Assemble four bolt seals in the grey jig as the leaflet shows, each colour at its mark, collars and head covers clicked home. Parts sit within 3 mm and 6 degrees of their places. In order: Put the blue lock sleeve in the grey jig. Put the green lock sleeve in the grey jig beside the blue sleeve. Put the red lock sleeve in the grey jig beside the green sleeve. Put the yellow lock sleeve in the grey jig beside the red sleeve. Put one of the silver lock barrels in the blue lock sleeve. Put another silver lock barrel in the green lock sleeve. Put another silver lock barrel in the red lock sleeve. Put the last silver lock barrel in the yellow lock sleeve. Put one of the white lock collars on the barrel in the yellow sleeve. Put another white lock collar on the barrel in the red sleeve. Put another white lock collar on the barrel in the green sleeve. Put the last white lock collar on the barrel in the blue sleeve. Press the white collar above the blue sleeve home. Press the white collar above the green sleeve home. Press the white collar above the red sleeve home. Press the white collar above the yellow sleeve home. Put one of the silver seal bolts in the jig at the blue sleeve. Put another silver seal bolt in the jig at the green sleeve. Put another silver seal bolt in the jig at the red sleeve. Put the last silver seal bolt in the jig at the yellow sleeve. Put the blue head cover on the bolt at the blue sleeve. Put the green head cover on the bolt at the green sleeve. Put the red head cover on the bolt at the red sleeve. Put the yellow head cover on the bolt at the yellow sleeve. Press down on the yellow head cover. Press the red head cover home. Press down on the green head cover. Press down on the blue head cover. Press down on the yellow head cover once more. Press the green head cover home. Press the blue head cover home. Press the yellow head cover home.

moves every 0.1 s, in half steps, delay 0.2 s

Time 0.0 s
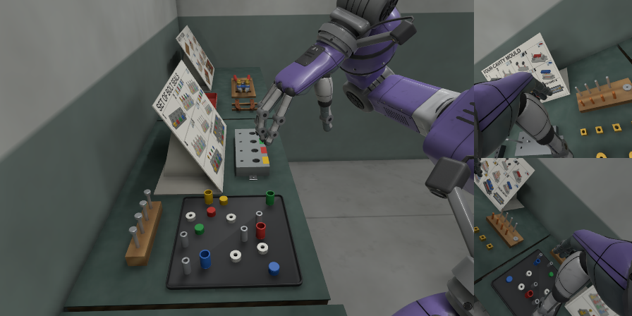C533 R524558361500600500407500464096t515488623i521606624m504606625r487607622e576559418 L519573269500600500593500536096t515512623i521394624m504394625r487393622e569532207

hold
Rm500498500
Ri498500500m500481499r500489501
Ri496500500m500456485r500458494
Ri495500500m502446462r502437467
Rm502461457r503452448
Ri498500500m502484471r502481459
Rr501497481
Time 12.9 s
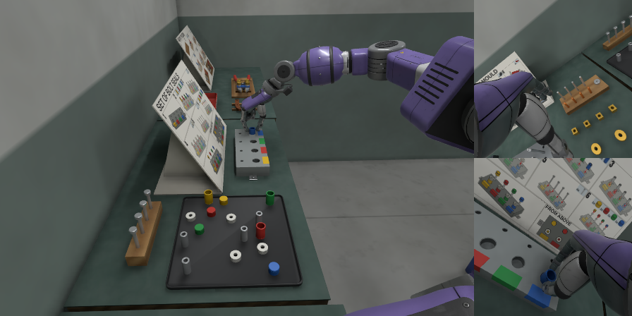C533 R510617481499600500400499497014t515526625i515566626m506545563r490542556e603555461 L524573274500600500600500501096t515512623i521394624m504394625r487393622e587546212

R510476418m500500506r500499505
R510492399500498500500m500500502r500500504
R510502394500496500500m500500502
R509506397499496498500m500500502
R511506396
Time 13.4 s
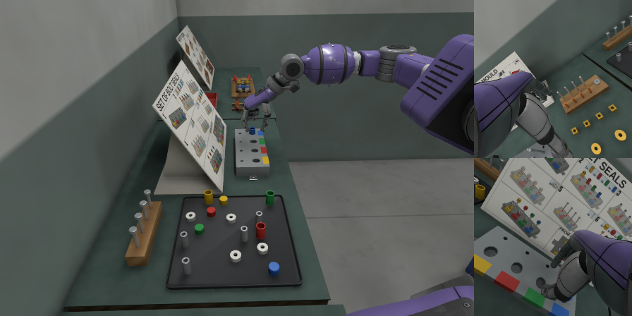C533 R512609463499600500400499495021t515522624i515572626m506544571r490540565e610557461 L524573274500600500600500501096t515512623i521394624m504394625r487393622e587546212

R512506393499496498500m500500502
R511506396
R512506393497496499500
R513506395
R512504398500496500500
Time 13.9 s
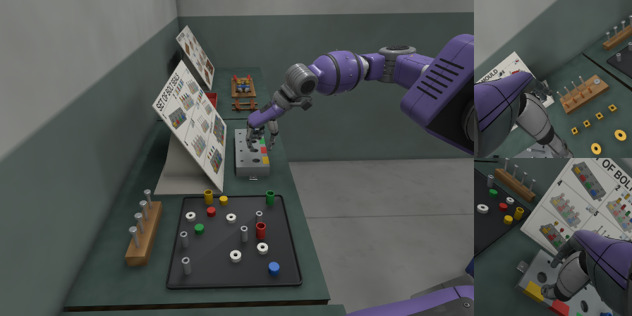C533 R515611433499600500400499492021t515522624i515572626m507544574r490540566e610557461 L524573274500600500600500501096t515512623i521394624m504394625r487393622e587546212

R511506396500496500500
R511508396
R509512404499498498500e433480488 Le499500498
R508518426499496498500
R506520450
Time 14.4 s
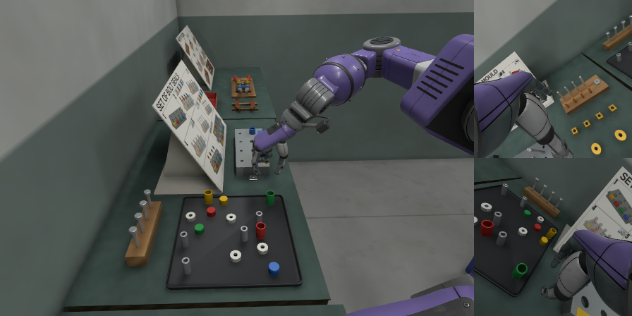C533 R518613405499600501401499490021t515522624i515572626m507544574r490540566e598552460 L524573274500600500600500501096t515512623i521394624m504394625r487393622e587546212

R502512476
hold
hold
hold
R501516502t500505500i500493500
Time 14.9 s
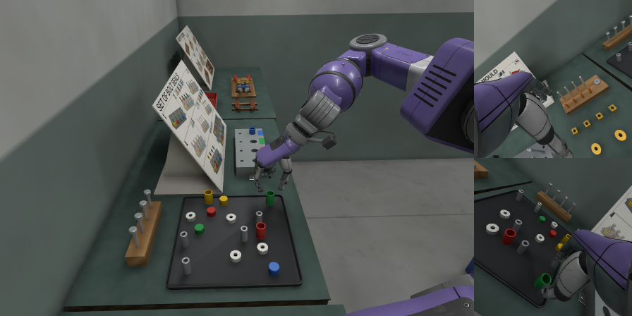C533 R519616396500600500401500488021t515522624i515572626m507544574r490540566e588550458 L524573274500600500600500501096t515512623i521394624m504394625r487393622e587546212

R501530502
R500526500t500505500i500493500
R500518500t500505500i500493500
R500510500t500504500i500493500
Rt500502500
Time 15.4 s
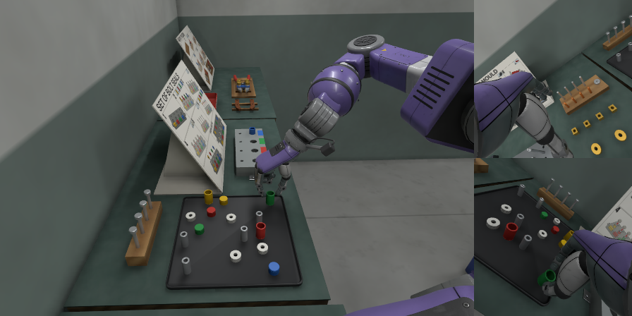C533 R519621396500600500401500488012t515527624i515564626m507544574r490540566e587551458 L524573274500600500600500501096t515512623i521394624m504394625r487393622e587546212

Rt500504499i501494498
R501498502t501509497i502490496m500500497r500500498
R500480507t501513496i502488495r500500497
R497462518i502489496m500500497r500500497
R493460548500502500500m500500497r500500497
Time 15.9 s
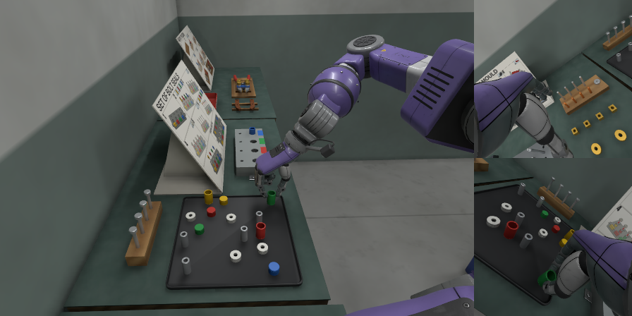C533 R519621396500600500401500488009t515528624i516560625m507544572r490540564e587551458 L524573274500600500600500501096t515512623i521394624m504394625r487393622e587546212

R491464580500504500500t501511497m500500497r500500497
R489470595498504501500m500500497r500500497
R488476598
R488484598501504502500t502512497m500500497r500501497
R487492600e537508504
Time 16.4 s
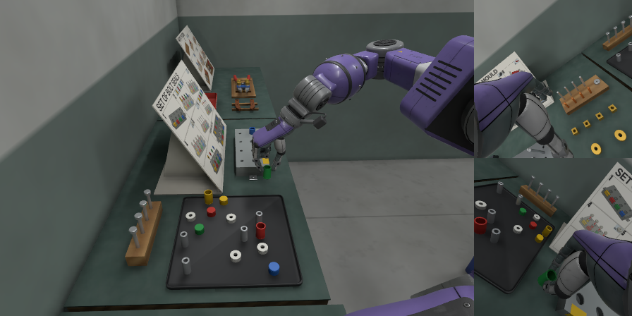C533 R517611414500600499400500491009t515529624i516560625m507544568r490540559e601554460 L524573274500600500600500501096t515512623i521394624m504394625r487393622e587546212

R488496602500504500500m500500497r500501498
R489500599500504500500
R489500599501504502500m500501498r500501499
R488500598503504501500
R489504595503504501500
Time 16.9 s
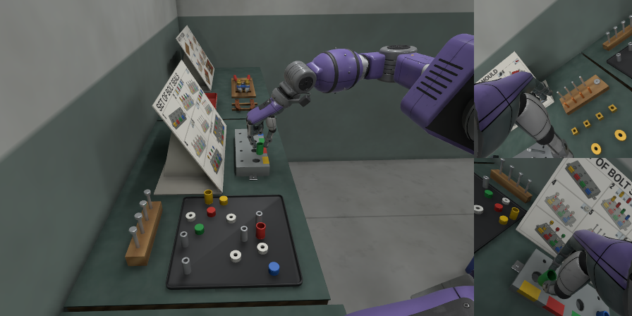C533 R513610442499600499400499494009t515529624i516560625m507544564r490542556e611557461 L524573274500600500600500501096t515512623i521394624m504394625r487393622e587545212

R489508588501504502500 L500500500
R492512570
R494516545
R497512523
hold
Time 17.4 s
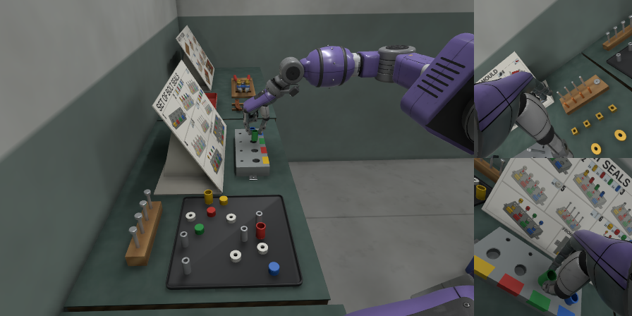C533 R511612465498600499400498497009t515529624i516560625m507545563r490543556e610557461 L524573274500600500600500501096t515512623i521394624m504394625r487393622e587545212

R500500500
hold
hold
R497504499503500498500
R496508500504500495500
R497510499t503512497i501490497r500501500
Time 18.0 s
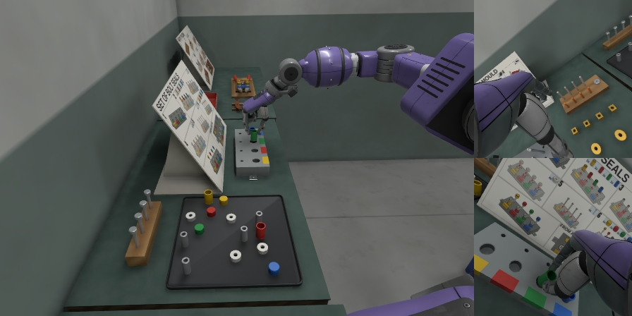C533 R510613466498600500400498497009t515529624i516560625m507545563r490543556e609557461 L524573274500600500600500501096t515512623i521394624m504394625r487393622e587545212

R500514500
R500518500
R500520500
hold
R500504500
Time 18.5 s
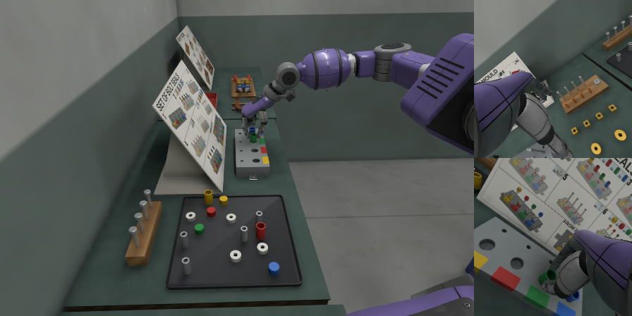C533 R510617466500600502400500497009t516529624i516560626m507545563r490543556e607556461 L524573274500600500600500501096t515512623i521394624m504394625r487393622e587545212

R500500500
hold
Rt501509498i501492498
Rt500503499i500497499
R500502500t500499500i500501500
Rt500498500
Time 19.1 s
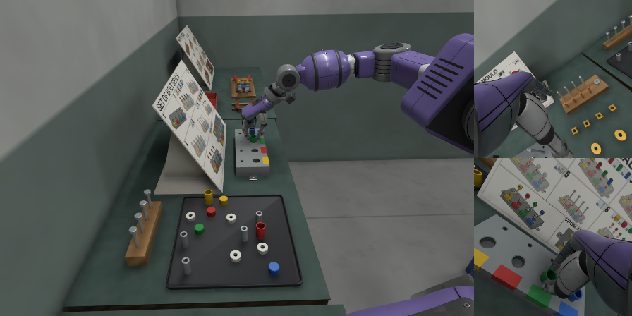C533 R510618466500600502400500497009t516529624i515561626m507545563r490543556e607556461 L524573274500600500600500501096t515512623i521394624m504394625r487393622e587545212

Rt500498500i500502500
R500500500t500498500i500502500
R500494500t500495500i500507500m500500502r500499501
R501472497t500494500i500509500m500501504r500499505
R499452487500502500500t499497500m500500505r500499505
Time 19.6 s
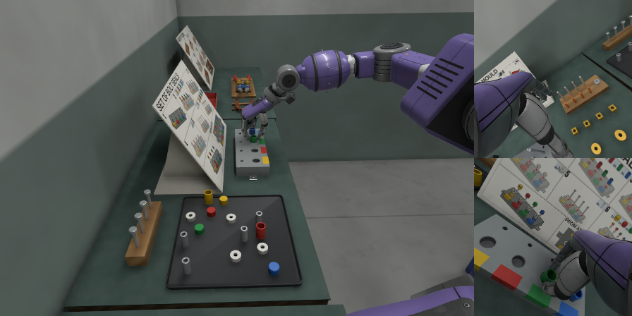C533 R510618466500600502400500497014t516526624i515564626m507545563r490543556e607556461 L524573274500600500600500501096t515512623i521394624m504394625r487393622e587545212

R499460452500508500500m499500506r500499505
R500476414500514500500m499499505r500499505
R502490397500516500500m500499504r500498504
R500500393500516500500m500499503r500499503
R500506393497516499500
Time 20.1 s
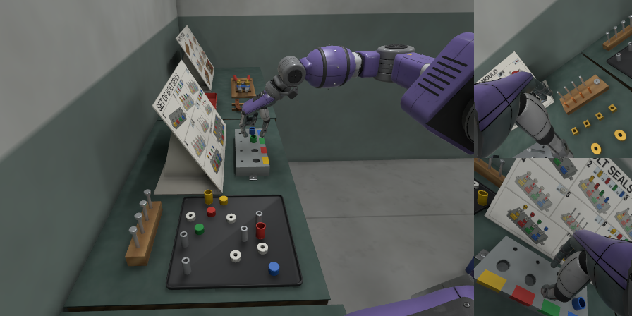C533 R510609453500600502400500504022t515522624i515573626m506545571r490541564e609557461 L524573274500600500600500501096t515512623i521394624m504394625r487393622e587545212

R500504393497516499500
R501504391498516501500m500500501
R502504392498516501500e434478490 Le499500498
R502506392497518499500e418478483
R503506394497518499500e406478474
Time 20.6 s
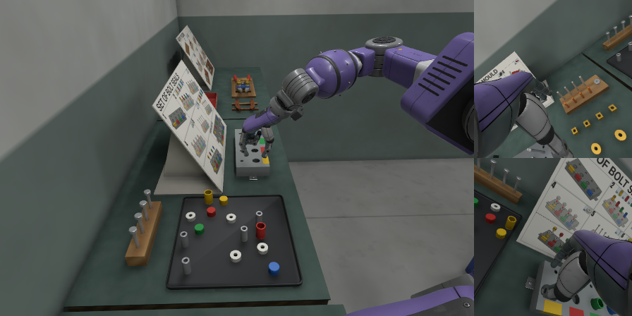C533 R510610424500600502402499519022t515522624i515573626m506544574r490540566e599552460 L524573274500600500600500501096t515512623i521394624m504394625r487393622e587545212

R500502393500516500500
R502504392499516498500
R500504393497516499500
R500504393498516501500e394486426
R501508395500516500500e397496416
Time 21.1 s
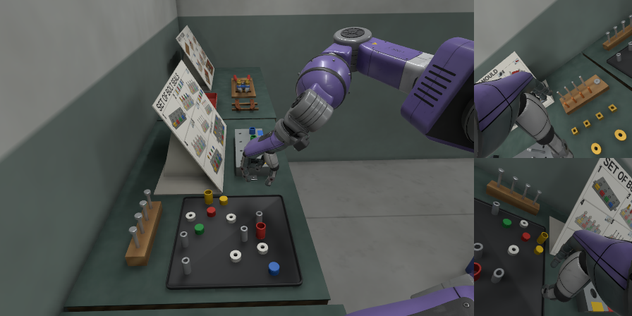C533 R511611394500600501406500535022t515522624i515573626m506544574r490540566e573545451 L524573274500600500600500501096t515512623i521394624m504394625r487393622e587545212

R502510401500516500500 Le497508499
R501516423500512500500
R500520449499508498500
R499512475
R501504495498500501500
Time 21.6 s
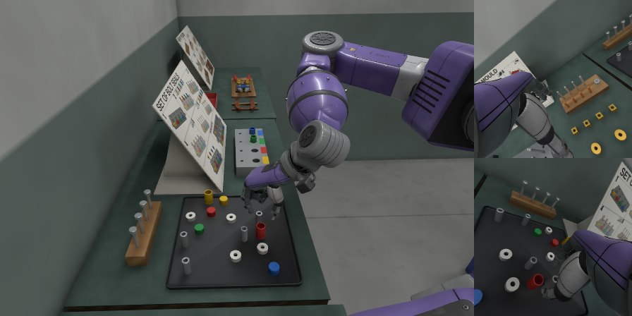C533 R511614369500600501412500547022t515522624i515573626m506544574r490540566e548544430 L524573274500600500600500501096t515512623i521394624m504394625r487393622e587546212

R501500502
hold
R500502500t500502500i500496499
R498518501t500504500i500494499
R499532503t500504500
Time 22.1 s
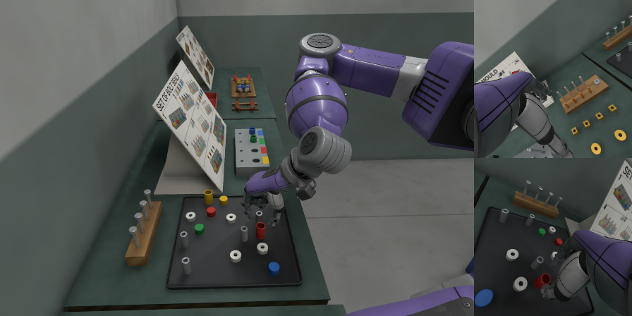C533 R511615367500600500412500548021t515522624i515572626m506544574r490540566e546545427 L524573274500600500600500501096t515512623i521394624m504394625r487393622e587546212

R501530502t500504500
R500520500t500503500i500497500
R500510500t500503500
Rt500504500i500497500
Rt500504500i500497500
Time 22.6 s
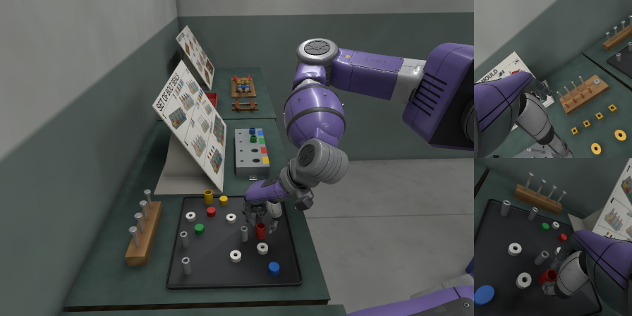C533 R511622368500600500412500548013t515527624i516566625m506544574r490540566e545548426 L524573274500600500600500501096t515512623i521394624m504394625r487393622e587546212

R500496500t500504500
R500474500t500501500i500499500
R500448504t500505499i500495499m500500499r500500499
R499440531502494499500t500509497i501491497m500500497r500500497
R499444558502488499500t500510497i501490497
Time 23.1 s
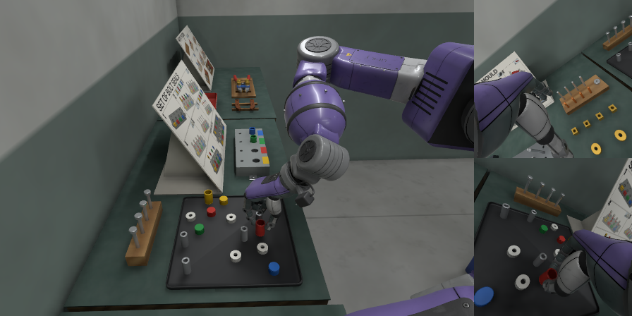C533 R511618368500600500412500547009t515530625i516565625m506544574r490540566e545547426 L524573274500600500600500501096t515512623i521394624m504394625r487393622e587546212

R500464586500484500500t501511497i502489497m500500497r500500497
R502488601500482500500i501490497m500500497r500500497
R501500608500482500500m500500497e611524590
R500502607500482500500m500500497r500500497e615532576
R499502609501482502500e615534562
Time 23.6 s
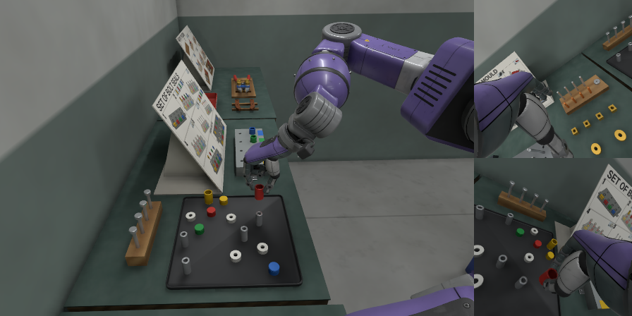C533 R511608388500600500406500535007t515531624i515563625m506544569r490540561e563541444 L524573274500600500600500501096t515512623i521394624m504394625r487393622e587546212

R499502609501480502500m500500497r500501497
R500504607500480500500
R499504609500480500500m500500497r500501498
R500502607501480502500
R500502607501482502500
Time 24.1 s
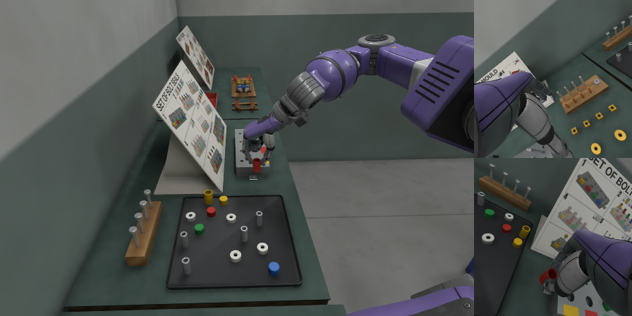C533 R511609418499600500402499518007t515531624i515563625m506544565r490541557e593550459 L524573274500600500600500501096t515512623i521394624m504394625r487393622e587546212

R501504604501482502500m500501499r500501499
R500508602501482502500
R499514582501486502500
R499518554503490501500
R499512526
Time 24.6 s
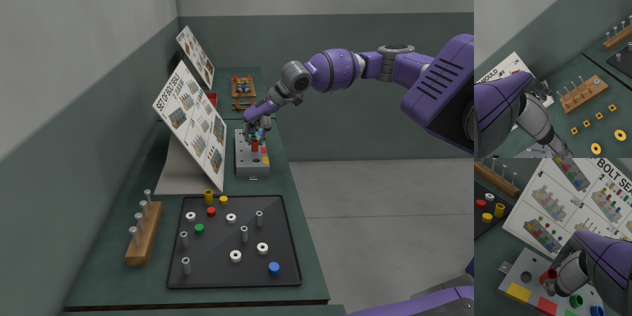C533 R511610446498600499400498501008t515532624i515563625m507545563r490543556e609557461 L524573274500600500600500501096t515512623i521394624m504394625r487393622e587546212

hold
R500500500
hold
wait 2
R501500497
hold
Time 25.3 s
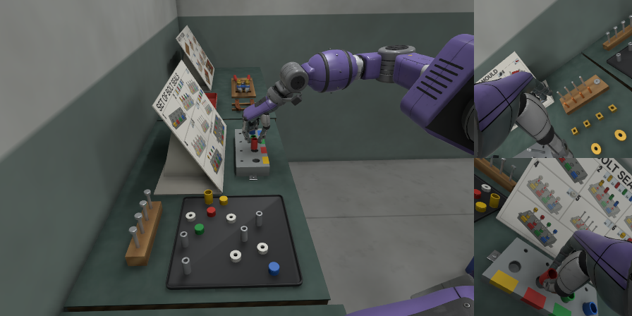C533 R511612451498600501400498498008t515532624i515563625m507545563r490543556e610557461 L524573274500600500600500501096t515512623i521394624m504394625r487393622e587546212

hold
hold
R500504500497498499500
R501510502496498498500
R501512502
R500514500t500511497
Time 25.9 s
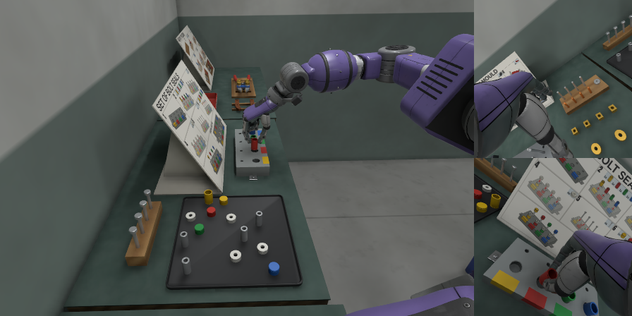C533 R511613451498600500400498497008t515532624i515563625m507545563r490543556e610557461 L524573274500600500600500501096t515512623i521394624m504394625r487393622e587546212

R500518500
R500520500
R500514500
hold
hold
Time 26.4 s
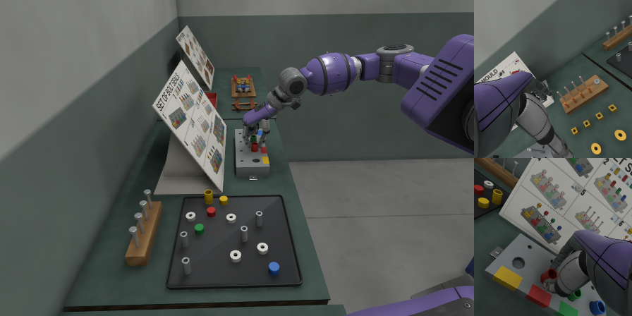C533 R511617451499600499400499497008t515531624i515563625m507545563r490543556e609557461 L524573274500600500600500501096t515512623i521394624m504394625r487393622e587546212

R500502500t500508498i501492498
Rt500503499i500497499
R500502500t500499500i500501500
Rt500499500i500501500
R500500500t500498500i500502500
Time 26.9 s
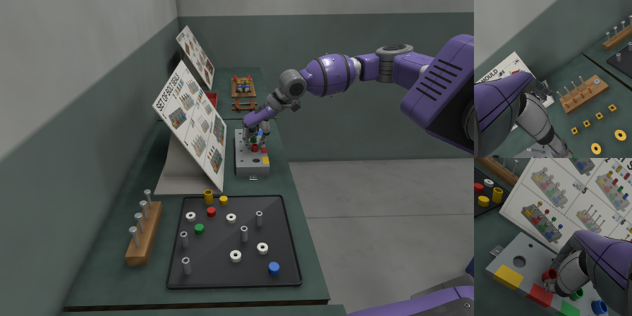C533 R511618451499600499400499497008t515531624i515563625m507545563r490543556e609557461 L524573274500600500600500501096t515512623i521394624m504394625r487393622e587546212

R500494500t500498500i500502500
R500472496500502500500t500493500i500506500m500500502r500499502
R496452486500504500500t500493500m500499505r500499505
R487456450500514500500m500498507r500499505
R479476413501524497500i500502500m500499507r500499506
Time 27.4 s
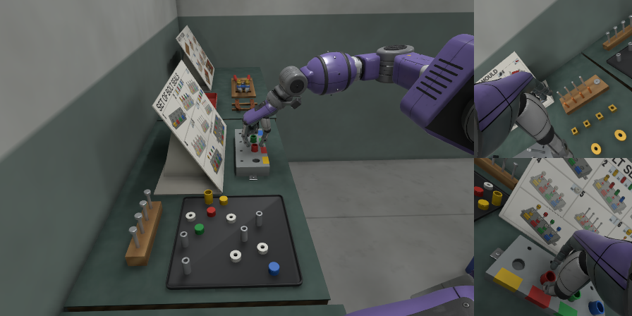C533 R511614450499600499400499498017t515525624i515569625m507545564r490542557e609557461 L524573274500600500600500501096t515512623i521394624m504394625r487393622e587546212

R476492396502528499500m500500506r500499505
R476502391500530500500r500499504
R475506390500530500500e405470481 Le499500498
R474508388500530500500r500500501
R476510391497530499500
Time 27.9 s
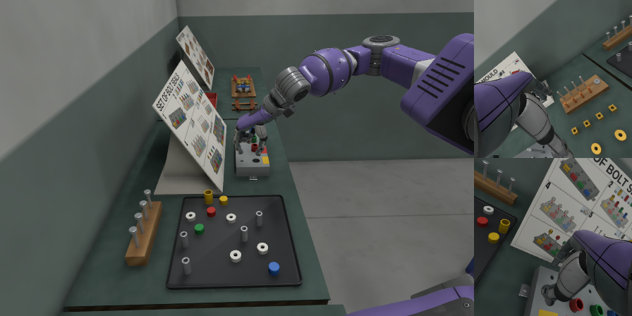C533 R505609426499600500402499521021t514522624i515572625m507543574r490540565e597551460 L524573274500600500600500501096t515512623i521394624m504394625r487393622e587546212

R473506391498530501500
R463506398500530500500e381480428
R448506412499530498500e391490421
R427510455499530498500
R414512500500528500500
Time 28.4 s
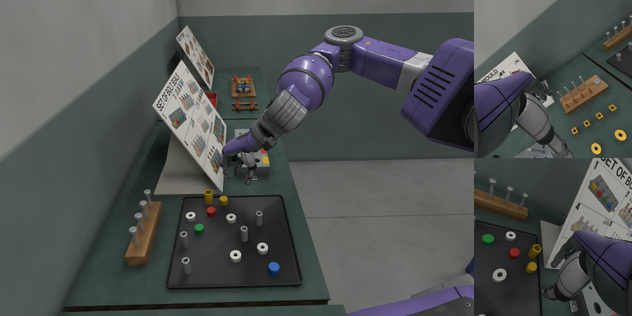C533 R496612397500600500412500548021t515522624i515572625m507544574r490540566e565544446 L524573274500600500600500501096t515512623i521394624m504394625r487393622e587546212

R426516520500522500500
R450520522500514500500
R474514515501506502500
hold
hold
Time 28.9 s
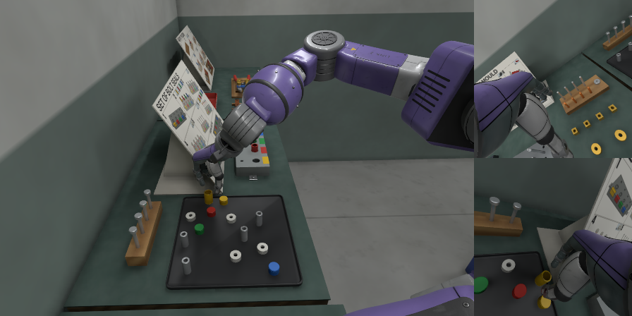C533 R479616397501600500424501565021t515522624i515572625m507543574r490540566e550544432 L524573274500600500600500501096t515512623i521394624m504394625r487393622e587546212

Rm499500501
hold
hold
hold
R499498503
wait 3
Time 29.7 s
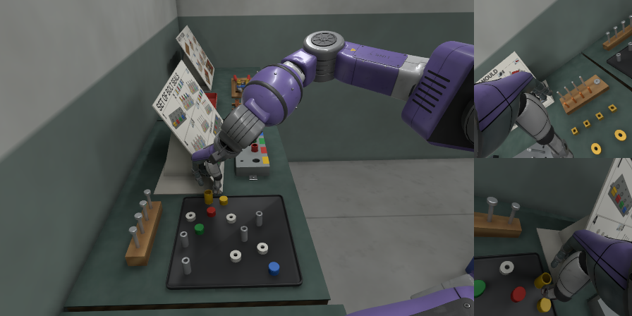C533 R478616397500600500424500564021t515522624i515572625m506543574r490540566e549545432 L524573274500600500600500501096t515512623i521394624m504394625r487393622e587546212

R500500488503490498500
R499500479510478497500
R499500479512472497500
R500500484514468496500
R501502490513468495500
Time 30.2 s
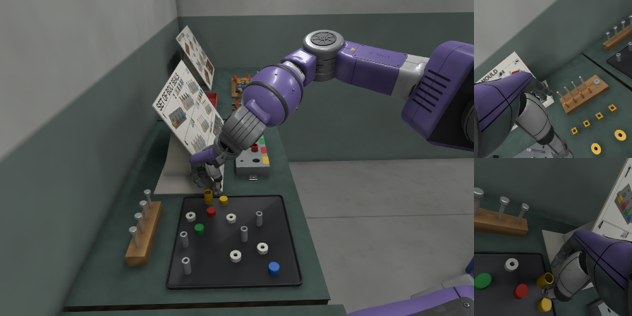C533 R478616395501600505417498556021t515522624i515572625m506543574r490540566e549544431 L524573274500600500600500501096t515512623i521394624m504394625r487393622e587546212

R500500496514466496500e502500508
R500500500514466496500
R502502503513468495500
R500500504512468497500
R500500507512468497500
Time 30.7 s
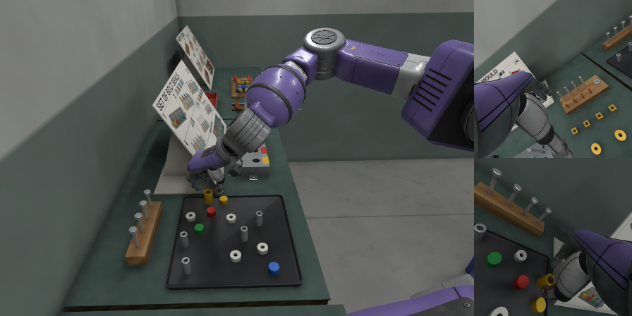C533 R478616394502598519404497527021t515522624i515572625m506543574r490540566e549543431 L524573274500600500600500501096t515512623i521394624m504394625r487393622e587546212

R501500509513468495500
R502500511513468495500
R501500509512472497500
R500502507508478498500
R500502504503488498500
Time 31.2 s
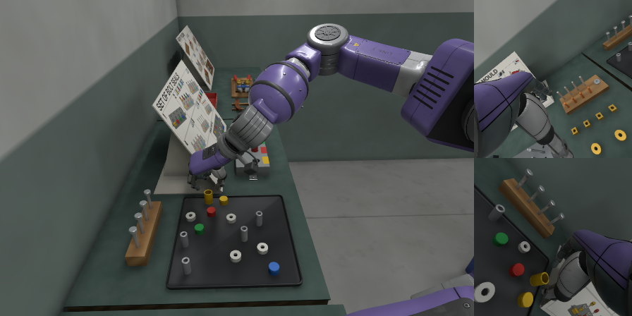C533 R478616396498595531400499496021t515522624i515572625m506543574r490540566e552541434 L524573274500600500600500501096t515512623i521394624m504394625r487393622e587546212

hold
hold
R499514498t501503500i500499500
R499530498t501505500i500497500
R499530498
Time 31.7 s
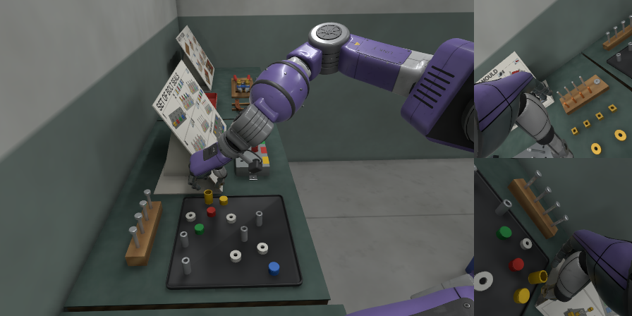C533 R478616397496594534401500488021t515522624i515572625m506543574r490540566e553541435 L524573274500600500600500501096t515512623i521394624m504394625r487393622e587546212

R500520500t500504500i500496500
R502510499t500504500
Ri499496500
Rt499504500i499496500
R500496500t500503500i500496500
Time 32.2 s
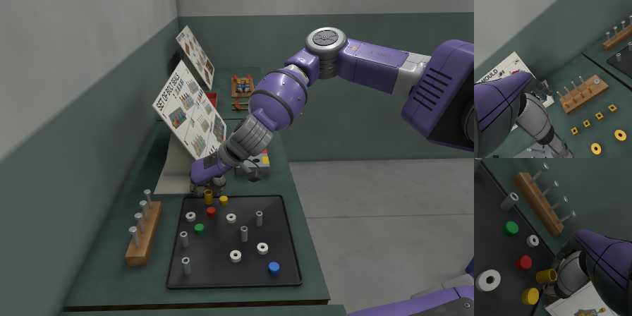C533 R478622397496594533401500488012t515529624i516568625m506543574r490540566e551543434 L524573274500600500600500501096t515512623i521394624m504394625r487393622e587546212

R503474498t500503500i500496500
R515452494t500501500i500499500e513480511
R546452480501502502500t500505499i500495499m501500499r500500499e519482517
R577466473501504502500t501509497i501491497m501500497r500500497e525484523
R587480502500504500500t501511497i502489497e540494537
